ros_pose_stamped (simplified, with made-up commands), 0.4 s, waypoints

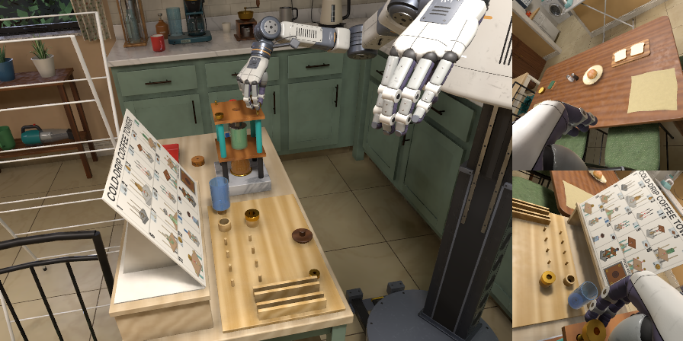R 279 -578 315, 0 0 -100, 94 34 0, 19, tips 15 29 124, 24 62 126, 6 64 125, -10 42 56, -22 42 51. L 540 57 562, 0 0 -100, -100 0 0, 96, tips 15 12 123, 21 -106 124, 4 -106 125, -13 -107 122, -28 -104 102. Base. Camera 999 305 773, -53 -67 -52, -76 64 -5
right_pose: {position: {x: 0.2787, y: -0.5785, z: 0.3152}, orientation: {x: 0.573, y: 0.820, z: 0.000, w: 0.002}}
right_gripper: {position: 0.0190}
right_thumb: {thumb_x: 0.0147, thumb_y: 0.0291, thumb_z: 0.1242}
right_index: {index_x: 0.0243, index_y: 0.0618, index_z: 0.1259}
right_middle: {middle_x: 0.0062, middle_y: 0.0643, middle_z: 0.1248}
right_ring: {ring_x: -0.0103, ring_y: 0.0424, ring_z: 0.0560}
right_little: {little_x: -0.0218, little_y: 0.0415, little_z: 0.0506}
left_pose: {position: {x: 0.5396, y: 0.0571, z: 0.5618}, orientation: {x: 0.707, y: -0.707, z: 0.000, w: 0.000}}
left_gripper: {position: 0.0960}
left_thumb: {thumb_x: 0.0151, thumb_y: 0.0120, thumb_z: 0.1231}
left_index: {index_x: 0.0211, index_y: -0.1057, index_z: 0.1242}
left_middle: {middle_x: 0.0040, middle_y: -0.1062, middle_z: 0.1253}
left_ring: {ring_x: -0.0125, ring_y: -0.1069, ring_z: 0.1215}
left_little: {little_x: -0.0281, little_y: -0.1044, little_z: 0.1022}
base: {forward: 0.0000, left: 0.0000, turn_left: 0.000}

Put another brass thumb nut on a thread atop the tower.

right_pose: {position: {x: 0.2775, y: -0.5779, z: 0.3063}, orientation: {x: 0.575, y: 0.818, z: -0.001, w: 0.003}}
right_gripper: {position: 0.0045}
right_thumb: {thumb_x: 0.0166, thumb_y: 0.0438, thumb_z: 0.1199}
right_index: {index_x: 0.0230, index_y: 0.0542, index_z: 0.1231}
right_middle: {middle_x: 0.0060, middle_y: 0.0585, middle_z: 0.1225}
right_ring: {ring_x: -0.0100, ring_y: 0.0418, ring_z: 0.0562}
right_little: {little_x: -0.0213, little_y: 0.0411, little_z: 0.0508}
left_pose: {position: {x: 0.5392, y: 0.0570, z: 0.5620}, orientation: {x: 0.707, y: -0.707, z: 0.000, w: 0.000}}
base: {forward: 0.0000, left: -0.0001, turn_left: 0.000}
